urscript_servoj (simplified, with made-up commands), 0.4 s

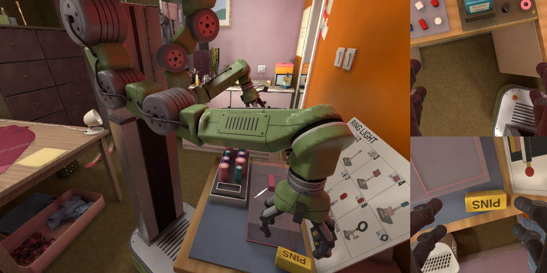R joints -7 17 49 34 45 -121 39, 604 -117 112, 1 6 -100, 98 17 2, 82, tips 18 -49 147, 18 49 146, -18 49 147, -18 -49 146. L joints 66 -51 52 115 61 -122 84, 265 410 151, 40 12 -91, 21 -98 -4, 126, tips 18 74 147, 18 -74 147, -18 -74 147, -18 74 147. Torso joints 745. Base. Camera 640 -443 495, -58 68 -45, 77 64 -3
right: servoj([-0.1251, 0.2908, 0.8479, 0.5861, 0.7808, -2.1056, 0.6784])
right: rq_move(90)
right: set_thumb([0.018, -0.049, 0.147])
right: set_index([0.018, 0.049, 0.146])
right: set_middle([-0.018, 0.049, 0.147])
right: set_ring([-0.018, -0.049, 0.146])
left: servoj([1.1477, -0.8825, 0.9000, 2.0080, 1.0624, -2.1284, 1.4631])
left: rq_move(0)
left: set_thumb([0.018, 0.074, 0.147])
left: set_index([0.018, -0.074, 0.147])
left: set_middle([-0.018, -0.074, 0.147])
left: set_ring([-0.018, 0.074, 0.147])
set_torso([0.745])
set_base([0.000, 0.000, 0.0000])

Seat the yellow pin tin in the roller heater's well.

right: servoj([-0.1186, 0.4356, 0.6494, 0.5328, 0.6403, -1.9684, 0.5278])
right: rq_move(89)
left: servoj([1.1515, -0.8838, 0.8999, 2.0091, 1.0644, -2.1299, 1.4609])
